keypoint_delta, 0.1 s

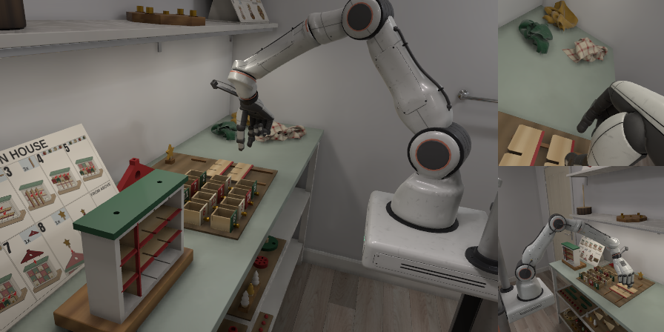R 20 456 1324, -9 99 -4, 49 8 87, 23, tips 21 36 177, 22 97 178, 9 62 105, -14 57 94, -30 55 84. Base. Camera 1427, 3 38 92, 100 -7 0

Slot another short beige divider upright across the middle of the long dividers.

R496515505511503509511497519t500500500i500500500m500500500r500500499l500500500 B500500500
